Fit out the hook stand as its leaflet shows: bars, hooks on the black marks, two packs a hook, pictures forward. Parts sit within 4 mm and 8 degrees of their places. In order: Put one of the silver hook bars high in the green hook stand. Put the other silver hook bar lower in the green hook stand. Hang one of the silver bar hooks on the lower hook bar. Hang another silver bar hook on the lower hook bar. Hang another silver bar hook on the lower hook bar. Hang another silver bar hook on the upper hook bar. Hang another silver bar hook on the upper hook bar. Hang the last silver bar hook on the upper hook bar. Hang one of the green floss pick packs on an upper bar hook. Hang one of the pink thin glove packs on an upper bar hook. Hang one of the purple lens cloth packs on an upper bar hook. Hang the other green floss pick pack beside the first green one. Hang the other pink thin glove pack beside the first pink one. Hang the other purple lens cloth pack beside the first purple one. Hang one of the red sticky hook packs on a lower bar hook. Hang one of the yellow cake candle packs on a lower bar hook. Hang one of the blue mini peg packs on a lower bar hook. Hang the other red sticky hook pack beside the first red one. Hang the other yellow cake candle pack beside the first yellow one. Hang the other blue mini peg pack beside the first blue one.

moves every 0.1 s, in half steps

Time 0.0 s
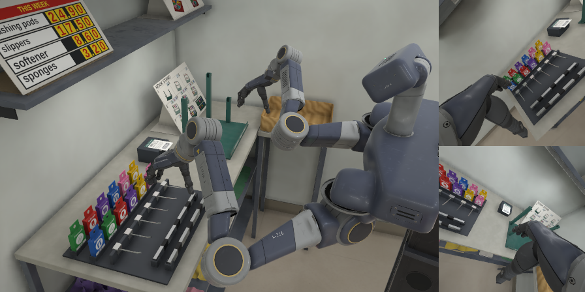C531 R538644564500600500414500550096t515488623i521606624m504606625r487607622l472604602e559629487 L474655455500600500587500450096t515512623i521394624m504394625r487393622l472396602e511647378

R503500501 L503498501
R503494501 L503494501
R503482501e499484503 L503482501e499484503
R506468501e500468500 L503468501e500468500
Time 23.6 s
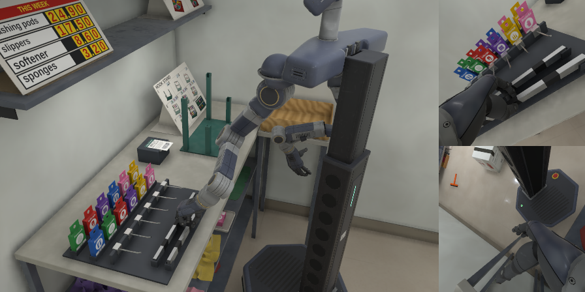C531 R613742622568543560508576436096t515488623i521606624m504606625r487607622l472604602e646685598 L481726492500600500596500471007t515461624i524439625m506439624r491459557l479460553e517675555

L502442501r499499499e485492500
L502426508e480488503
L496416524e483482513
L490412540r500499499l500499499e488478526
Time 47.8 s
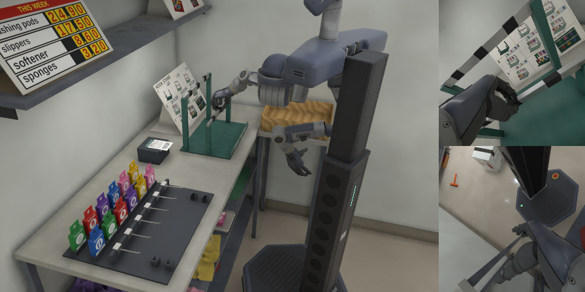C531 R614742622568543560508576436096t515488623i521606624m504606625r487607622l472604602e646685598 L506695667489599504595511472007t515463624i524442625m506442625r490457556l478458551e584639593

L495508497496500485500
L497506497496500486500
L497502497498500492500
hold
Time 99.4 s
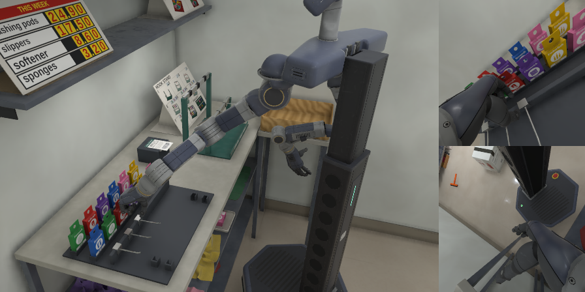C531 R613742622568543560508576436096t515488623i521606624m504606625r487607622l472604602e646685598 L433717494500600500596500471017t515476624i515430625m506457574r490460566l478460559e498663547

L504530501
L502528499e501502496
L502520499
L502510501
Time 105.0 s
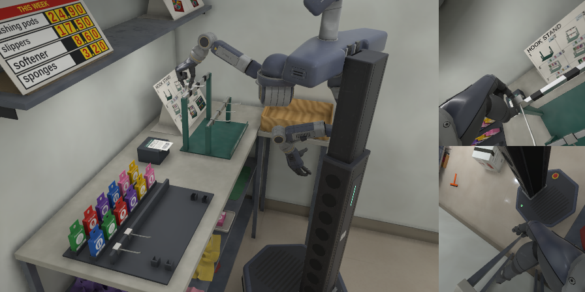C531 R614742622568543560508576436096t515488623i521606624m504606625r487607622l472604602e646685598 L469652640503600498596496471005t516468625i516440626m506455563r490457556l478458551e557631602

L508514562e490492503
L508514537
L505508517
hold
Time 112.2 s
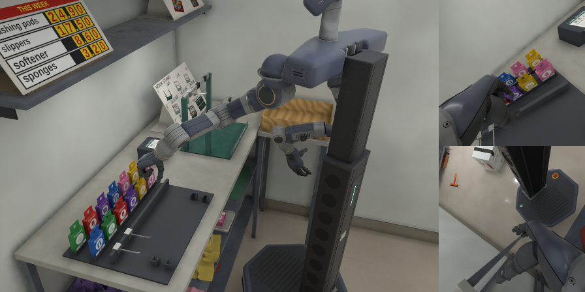C531 R613742622568543560508576436096t515488623i521606624m504606625r487607622l472604602e646685598 L444700519500600500596500471017t515476624i515431625m506457574r490460566l478461559e508658571

L475536407e450506428
L474534408e451502424
L470532409e456498421
L468530409e460494418
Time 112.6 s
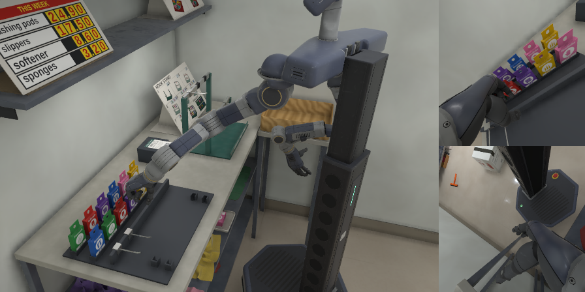C531 R613742622568543560508576436096t515488623i521606624m504606625r487607622l472604602e646685598 L438708498500600501596500471017t515476624i515431625m506457574r490460566l478461559e497659553

L466526412e463490417
L468522419e471486421
L472516435
L478512454
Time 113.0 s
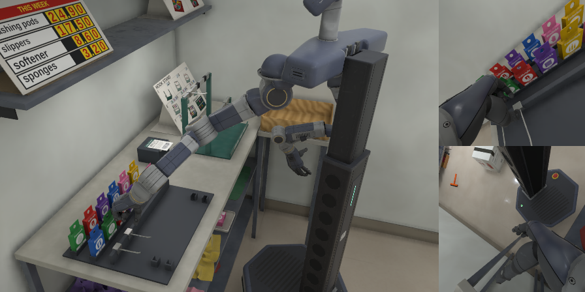C531 R613742622568543560508576436096t515488623i521606624m504606625r487607622l472604602e646685598 L431713482500600501596500471017t515476624i515431625m506457574r490460566l478461559e490656535

L487506473498498501500
L495500489
hold
hold
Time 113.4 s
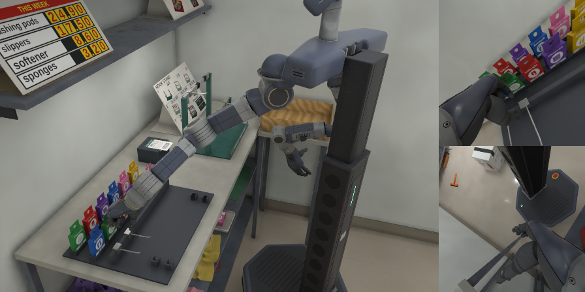C531 R613742622568543560508576436096t515488623i521606624m504606625r487607622l472604602e646685598 L428715477500600500596500471017t515476624i515431625m506457574r490460566l478461559e490655531

hold
hold
hold
L503498503
hold
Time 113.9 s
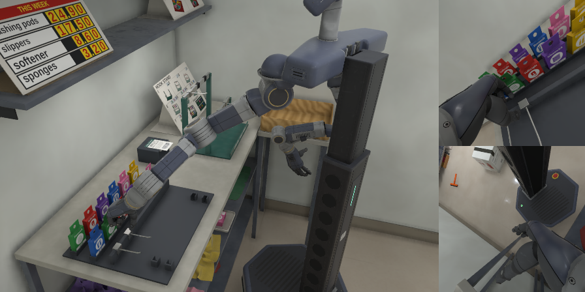C531 R613742622568543560508576436096t515488623i521606624m504606625r487607622l472604602e646685598 L428715477500600500596500471017t515476624i515431625m506457574r490460566l478461559e490655531

hold
hold
L504508501
L504518501
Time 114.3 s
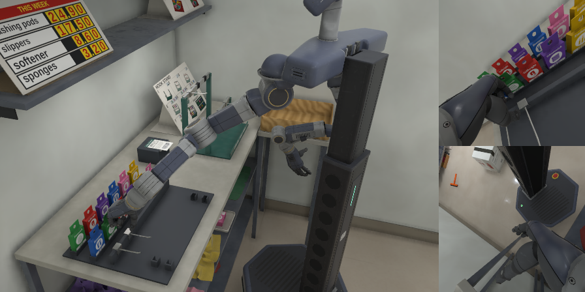C531 R613742622568543560508576436096t515488623i521606624m504606625r487607622l472604602e646685598 L428717477500600500596500472017t515476624i515431625m506457574r490460566l478461559e490656532

L502526499
L502528499
L502526499
L502522499
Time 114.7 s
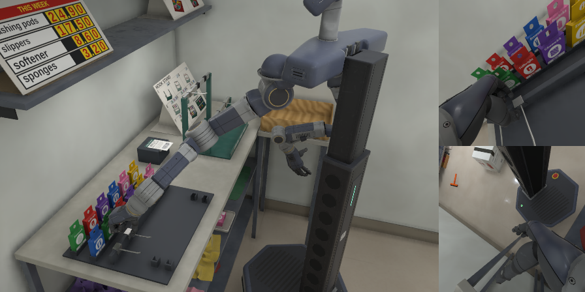C531 R613742622568543560508576436096t515488623i521606624m504606625r487607622l472604602e646685598 L428723477500600500596500471017t515476624i515431625m506457574r490460566l478461559e491658530

L502512501
hold
hold
Lt500496500i500505500
hold
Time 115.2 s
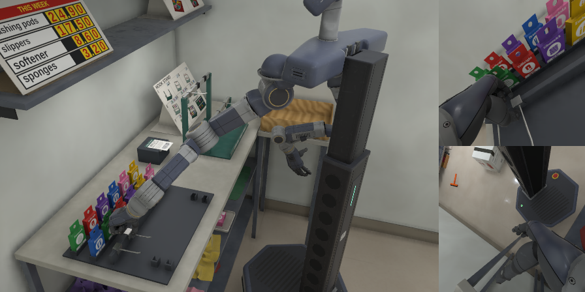C531 R613742622568543560508576436096t515488623i521606624m504606625r487607622l472604602e646685598 L428724477500600500596500472016t515475624i515431626m506457574r490460566l478461559e492658530

Lt500496500i500506500
Lt500496500i500506500
Li500506500
Lt500496500i501506500
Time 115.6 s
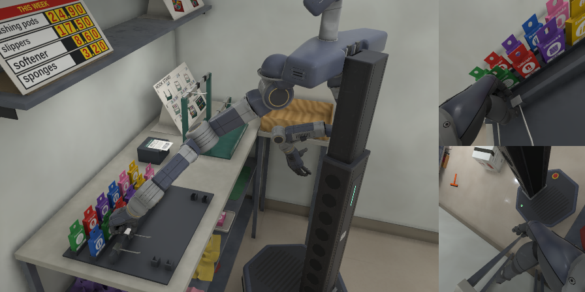C531 R613742622568543560508576436096t515488623i521606624m504606625r487607622l472604602e646685598 L428724477500600500596500472008t515470624i515438626m506457574r490460566l478461559e492658530

Lt500496500i500501499
Lt500497499i501506498
Lt501490497i502514496m500500497r500500498l501500498
Lt502483494i504521493r500500497
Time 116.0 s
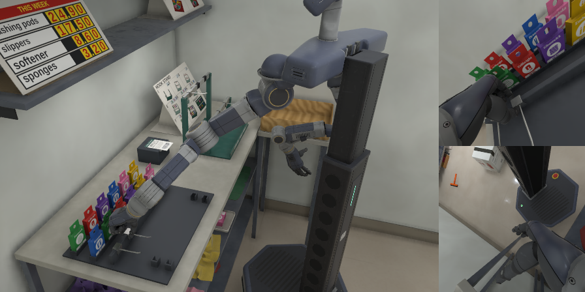C531 R613742622568543560508576436096t515488623i521606624m504606625r487607622l472604602e646685598 L428724477500600500596500472006t515469624i515439626m506457574r490460566l478461559e492658530

Lt502482494i504521492m500500497r500500497l501499497
Lt502481493i504522491m500500497r500500497
Lt501481494m500500497r500500497l501500498
Li500522491m500500497r500500497l500500498
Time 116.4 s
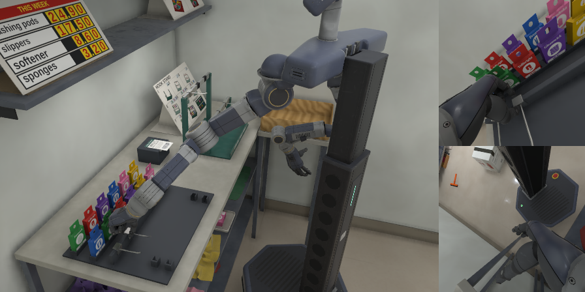C531 R613742622568543560509576436096t515488623i521606624m504606625r487607622l472604602e646685598 L428724477500600500596500472005t518468624i525441626m506457569r490460562l479460556e492658530

Lm500500497r500500497l500500498
L506494500
L504480499t501481493m500500497r500499497l500499498
L503464497
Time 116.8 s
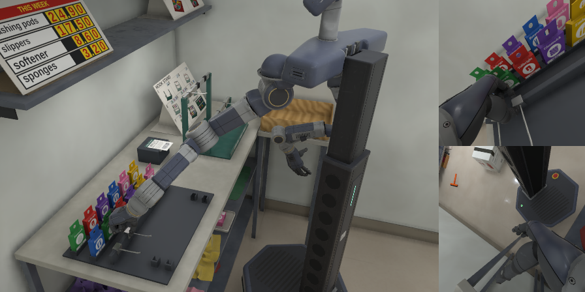C531 R613742622568543560508576436096t515488623i521606624m504606625r487607622l472604602e646685598 L428722477500600500596500472005t516468624i521440626m506457566r490460559l479460553e491658530

L504456499t503482494m500500497l500499498e488482509
L506454507
L513464526t505482494i498523490m500499498r500499499l500499499
L522472544
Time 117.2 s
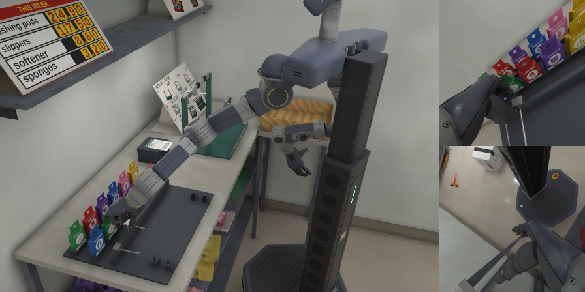C531 R613742622568543560508576436096t515488623i521606624m504606625r487607622l472604602e646685598 L429714479500600500596500472004t515468624i524441626m506456563r490459557l478459552e490656535

L531474564
L537472579t507481493i491522489m500499500r499499499e527512580
L540470589t509481494e533508584
L541466591t511481493r500499499e541508584
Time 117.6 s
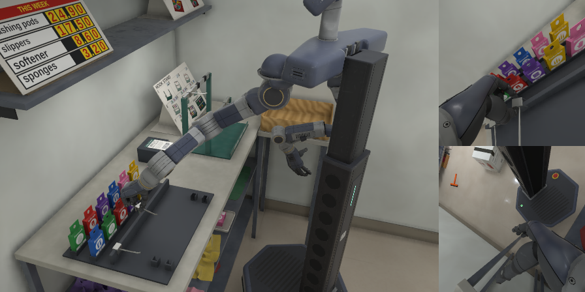C531 R613742622568543560509576436096t515488623i521606624m504606625r487607622l472604602e646685598 L437708496500600500596500472005t513469624i522442626m506455563r490458556l478458551e496659552

L539464591t512480493i498521491r500499499e546506581
L537464592i500519492e550500578
L537464594t504478493e554496573
L535460592e558492570
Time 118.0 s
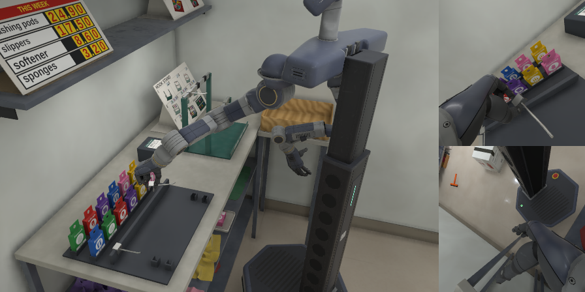C531 R613742622568543560509576436096t515488623i521606624m504606625r487607622l472604602e646685598 L445700517500600500596500472006t524470624i519442626m506455563r490457556l478458551e508659570

L533458593t498479493e559488565
L531458593e560484563
L528456592e562480556
L526452590e563478550
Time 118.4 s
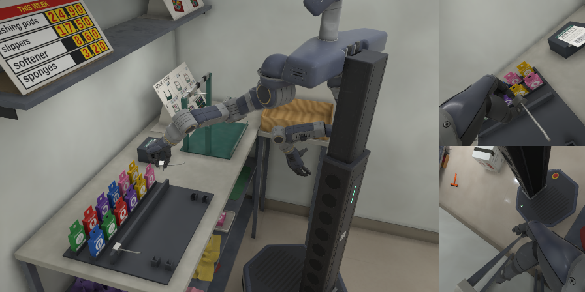C531 R613742622568543560509576436096t515488623i521606624m504606625r487607622l472604602e646685598 L451691537500600500596500472006t522470624i519441626m506455563r490457556l478458551e522656584

L524452589e562476546
L524452589e563474541
L522450589t499480493e561472536
L520448590e558470530
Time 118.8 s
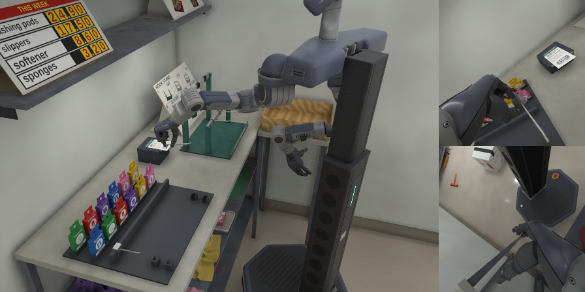C531 R613742622568543560508576436096t515488623i521606624m504606625r487607622l472604602e646685598 L456680558500600500596500472006t522469624i519441626m506455563r490457556l478458551e537651593

L517448589e553468527
L515448589
L513448590499500498500
L513446588
